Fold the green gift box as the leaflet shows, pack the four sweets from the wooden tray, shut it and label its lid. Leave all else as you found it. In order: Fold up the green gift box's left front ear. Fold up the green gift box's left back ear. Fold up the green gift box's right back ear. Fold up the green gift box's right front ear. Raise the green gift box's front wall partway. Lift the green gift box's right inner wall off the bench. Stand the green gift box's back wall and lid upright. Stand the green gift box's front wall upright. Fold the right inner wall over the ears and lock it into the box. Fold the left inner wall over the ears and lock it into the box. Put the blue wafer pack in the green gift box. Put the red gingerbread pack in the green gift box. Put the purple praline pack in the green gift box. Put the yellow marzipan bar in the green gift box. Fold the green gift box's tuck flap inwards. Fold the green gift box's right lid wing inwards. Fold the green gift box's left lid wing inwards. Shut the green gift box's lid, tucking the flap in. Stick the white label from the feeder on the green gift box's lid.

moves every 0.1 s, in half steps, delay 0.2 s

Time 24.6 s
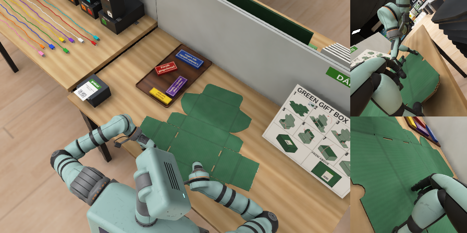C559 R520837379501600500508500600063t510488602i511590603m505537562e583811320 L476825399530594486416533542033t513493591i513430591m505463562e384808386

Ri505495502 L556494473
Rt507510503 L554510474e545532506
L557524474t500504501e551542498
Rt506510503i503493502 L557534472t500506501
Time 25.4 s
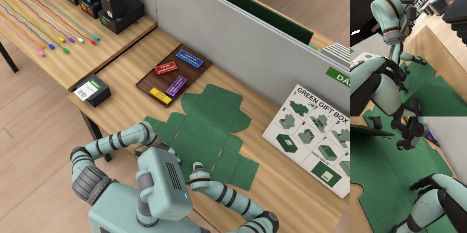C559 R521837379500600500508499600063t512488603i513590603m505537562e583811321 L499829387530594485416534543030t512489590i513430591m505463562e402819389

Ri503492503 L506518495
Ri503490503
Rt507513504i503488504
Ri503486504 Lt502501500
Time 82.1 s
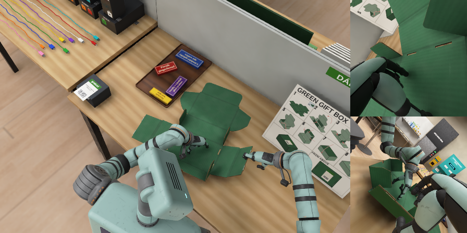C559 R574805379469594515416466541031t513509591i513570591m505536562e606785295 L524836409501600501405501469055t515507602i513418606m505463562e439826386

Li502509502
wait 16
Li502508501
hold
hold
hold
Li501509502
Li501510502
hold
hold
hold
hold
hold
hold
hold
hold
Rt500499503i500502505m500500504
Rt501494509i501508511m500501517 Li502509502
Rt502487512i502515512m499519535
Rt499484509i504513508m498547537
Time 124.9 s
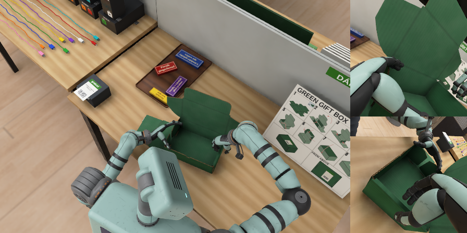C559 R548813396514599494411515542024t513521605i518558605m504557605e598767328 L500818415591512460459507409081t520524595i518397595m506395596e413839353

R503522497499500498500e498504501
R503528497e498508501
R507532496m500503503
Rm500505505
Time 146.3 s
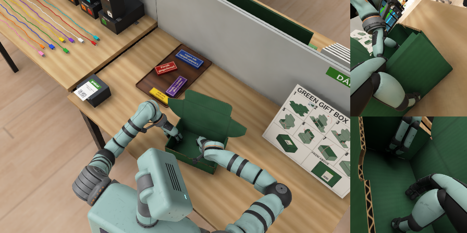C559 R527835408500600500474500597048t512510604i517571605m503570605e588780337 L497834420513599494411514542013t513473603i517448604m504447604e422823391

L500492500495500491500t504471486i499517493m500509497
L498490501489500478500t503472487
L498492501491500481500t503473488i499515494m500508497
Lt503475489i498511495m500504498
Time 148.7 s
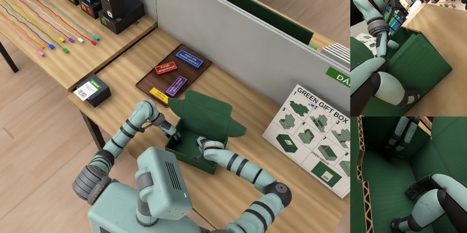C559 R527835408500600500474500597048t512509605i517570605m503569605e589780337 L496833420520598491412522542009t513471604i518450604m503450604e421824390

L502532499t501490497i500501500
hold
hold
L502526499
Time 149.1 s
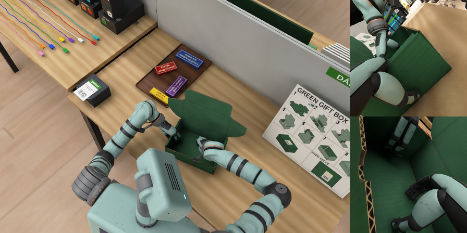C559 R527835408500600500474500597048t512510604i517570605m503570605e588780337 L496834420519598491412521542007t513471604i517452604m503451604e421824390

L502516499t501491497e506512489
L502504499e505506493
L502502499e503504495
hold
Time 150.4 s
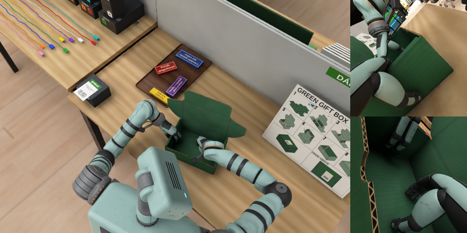C559 R527835408500600500474500597048t512509605i517570605m503569605e589780337 L496831420517598492411519542013t513475604i517450604m503449604e422822392

L498440501505500512500
L498440501506500513500t500501501i500498501m500498501e503456543
L496452501507500518500t500501501i500497501m500498501
L493464504511500522500t500501501i500496501m500497501
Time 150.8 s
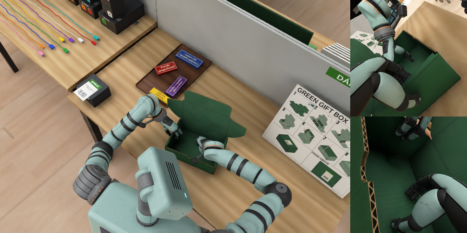C559 R527835408500600500474500597048t512509605i518570605m503569605e589780337 L496822420510599495410511543018t512477603i517447604m503446604e420816398

L491472505511500525500
L493480504510502523500
L496488501507502515500
L498494501502500506500t501501500
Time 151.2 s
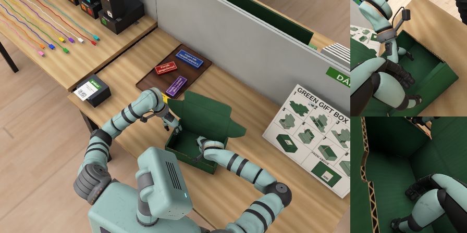C559 R527835408500600500474500597048t512509605i518570605m503569605e589780337 L494813421494600503410493543023t512478604i518444605m503443605e420805407

L500498500
hold
hold
hold
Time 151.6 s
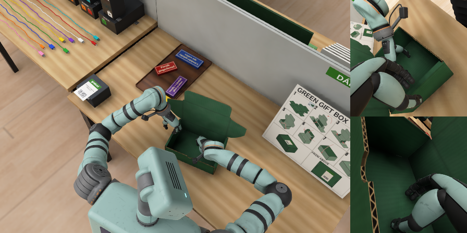C559 R527835408500600500474500597048t512509605i518570605m503569605e589780337 L493812421487599506411486543024t513479604i518443605m503442605e420800410

L500502500
L501502502
hold
hold
hold
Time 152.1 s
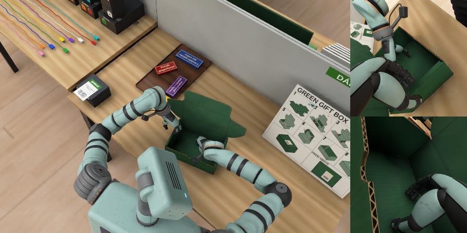C559 R527835408500600500474500597048t512509605i518570605m503569605e589780337 L493812421487599506411486543024t513479604i518443605m503442605e420801410

L499506498503500503500
L499514498502500506500
L500520500
L500522500501500502500
L497526500e504524486
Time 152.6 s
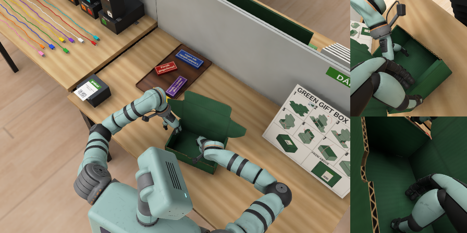C559 R527835408500600500474500597048t512509605i518570605m503569605e589780337 L493814421485599507411484543024t513479604i518443605m503442605e420801409

L494532502i500497501m500497502
L494532505m500495503
Li501494503m500493504
L490528506i501492503m500492504
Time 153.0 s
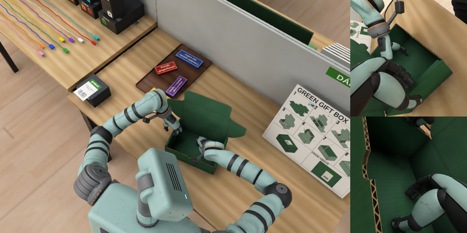C559 R527835408500600500474500597047t512510605i518570605m504571605e588780337 L494815421486599507411484543020t513479604i517447603m503447603e421803408

Lm500491505
Li501491504m500490505
L491524505i501490504m500489505
L493504504i502489504
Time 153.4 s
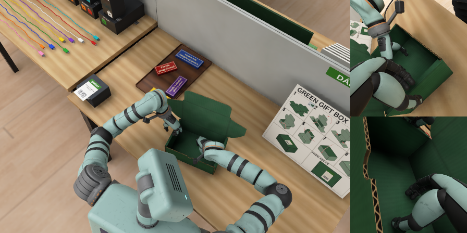C559 R527835408500600500474500597047t512511604i518570605m504571605e588780337 L494815421487599507411485543020t513479605i517447603m503447603e421804408

L495486504i502489503m500488505
L500484500
Li500500499m500496501
L500494497i499505498m500505498
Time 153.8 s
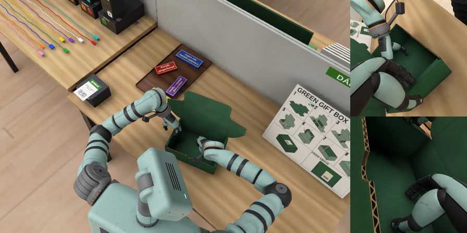C559 R527836408500600500474500597047t512509604i517569605m503569605e589780337 L493814422485599507411484543028t513479605i519438607m504439607e420801409

Li499506498m500507497
Li499504499m500506498
Lm500503499e490482506
Le475458517
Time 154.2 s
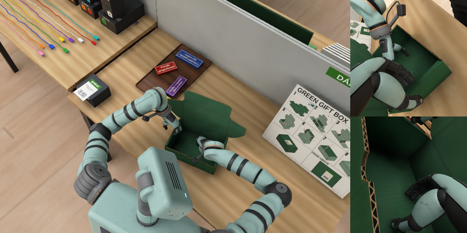C559 R527835408500600500474500597047t512509605i517569605m503569605e589780337 L493813421485599508411483543027t513479604i518440606m504439607e420800410

Le470446521
Le473444518
Le481456511
hold
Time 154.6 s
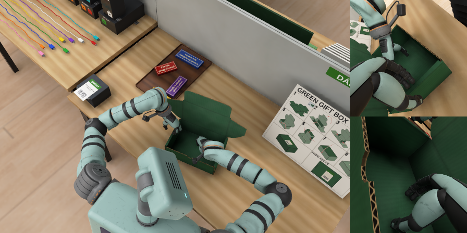C559 R527835408500600500474500597047t512509605i517569605m503569605e589780337 L493813421484598508411482543025t513479605i518442605m504442606e416792413

hold
R508472488500502500500i500500501m500497501 L481474509494494490500t500501500i500498500m500499500
R514428480500504500500t501503500i500497500m500496500 L460454518491486481500t500507500i500493500m500493500
R516396476t501508499i500494500m500494499 L452464518494478484500t500513500i500487500m500488500
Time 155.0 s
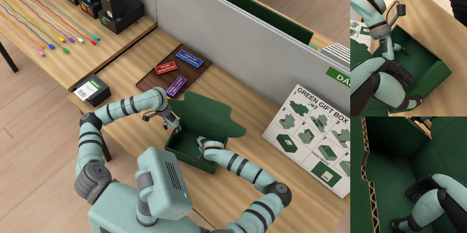C559 R527835408500600499474501597048t512509605i517569605m504570605e590779337 L492812422485599507411484542025t513479605i518442605m504442606e410786414

R521394469503500500500t501511499i500492499m500495499 L454486514498472491500t500517500i500484500m500484500
R541410459508492503500t500502500i500497500m500498500 L458498513500468497500t500518500i500482500m500482500
R565426449512484508500t499500500 L462500511500466497500t500514500i500487500m500486500
R578440443515480508500e555464392 L464502513499466498500m500492499
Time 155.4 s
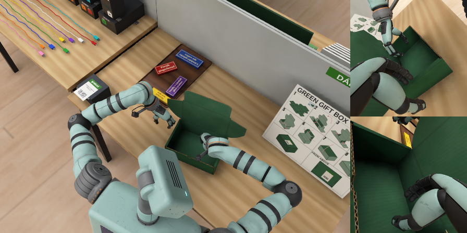C559 R531817404500600501476499597036t513515604i517564605m504564605e594768333 L484806425495600502404495529047t513490605i518430606m504431606e400785411

R584450441517478507500 L462502514500466500500
R590464446512480505500 L461502513502466499500
R596474452510484505500 L459500514500466497500m500499500
R598482455508488503500 L459500514500466497500
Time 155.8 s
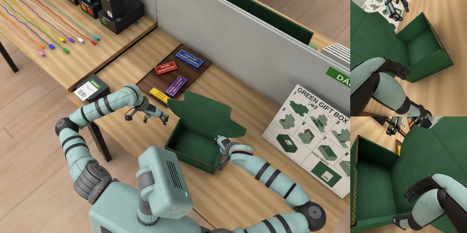C559 R546804393494599512463487592036t513515604i517563605m504564605e606760310 L475807429496600501400496503074t513504605i518417606m503418605e389783405

R600488456507490502500 L459502514502466499500e466492473
R601490458505492503500 L459502514500468500500e469494474
R602490459505492503500 L459500514499468498500
R599490459507490502500 L462500514500466497500
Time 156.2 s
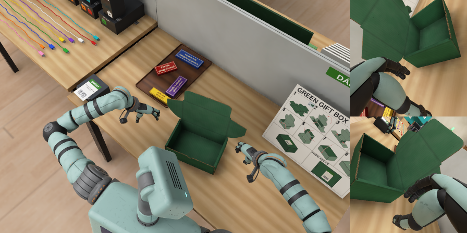C559 R568800383490598518455480587036t513515604i517563605m504564605e609755287 L466807432498600500403498476075t513504605i518417606m503417605e380780399

R591490461506492500500 L464502513500468497500
R556494476503494500500 L477500507500480500500
R516498491
L497498500
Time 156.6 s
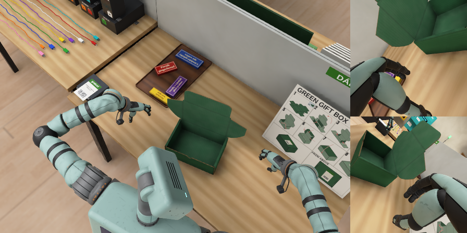C559 R591798374487597522450474583036t513515604i517563605m504564605e607754274 L457808436500600500413500452075t513504605i518417606m503417605e372777392

R497498500
hold
hold
L497498497
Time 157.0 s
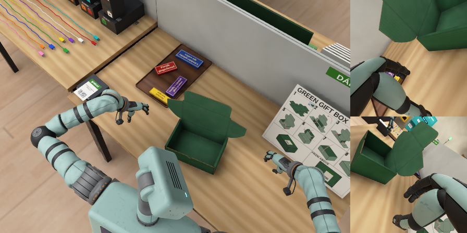C559 R592798374486597522449474582036t513515604i517563605m504564605e607754274 L457808436500600500413500451075t513504605i518417606m503417605e372776392

L497498497
L497498497
hold
hold
hold
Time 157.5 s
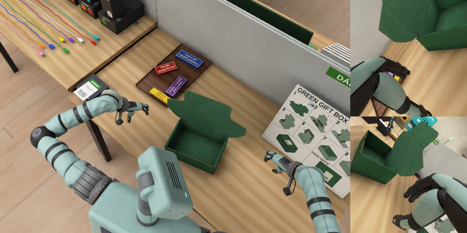C559 R592798374486597522449474582036t513515604i517563605m504564605e607754274 L457808436500600500413500451075t513504605i518417606m503417605e372776392

B499504495
B499512488
B498521479
B497530471
B496539463
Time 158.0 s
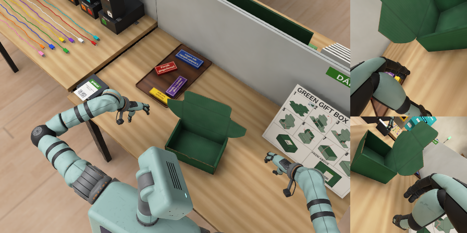C559 R592799372486597522451474583036t513515604i517563605m504564605e605754273 L458808436499600500412499452075t513504605i518417606m503417605e371776395

B496546456
B496552450
B496557445
B496562440
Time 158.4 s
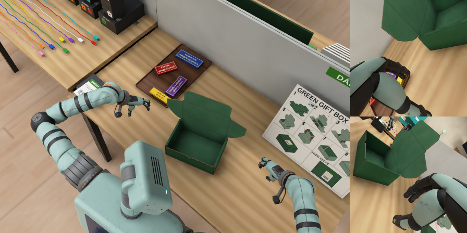C559 R584798365489597523460474588036t513515604i517563605m504564605e586754265 L458808444500600500407500462075t513504605i518417606m503417605e368776412

B496565436
B495568434
B495569434
R497496500 B496568434
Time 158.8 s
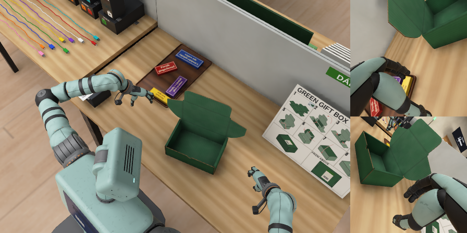C559 R570798356493597525477474594036t513515604i517563605m504564605e555754257 L461808456500600500402499479075t513504605i518417606m503417605e366776441

B496567435
B495565438
B496561442
B496555446
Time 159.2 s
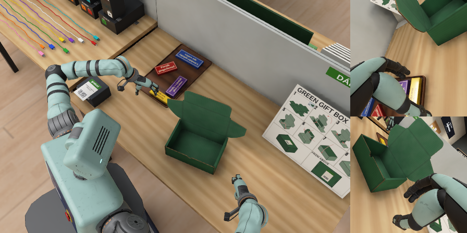C559 R551798348499597526499474597036t513515604i517563605m504564605e509754255 L467808470500600500400500502075t513504605i518417606m503417605e373776480

B496549451
B496543458
B497536466
B498527474
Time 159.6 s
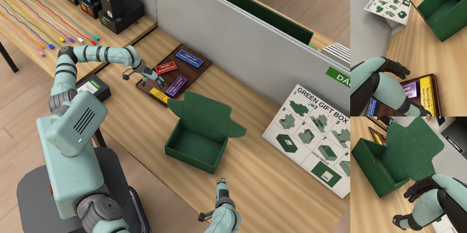C559 R538798346503597525512475596036t513515604i517563605m504564605e488754258 L472808479500600500401500517075t513504605i518417606m503417605e380776498

B498519482
B499510490
hold
hold
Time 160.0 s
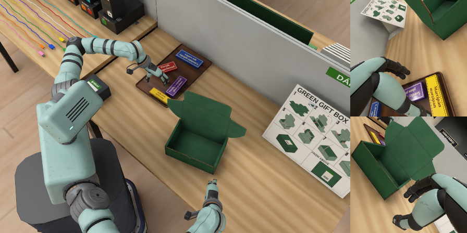C559 R530798345505597525521475594036t513515604i517563605m504564605e472754262 L477808484499600500403500525075t513504605i518417606m503417605e386776511

hold
hold
hold
L510500523500486497500
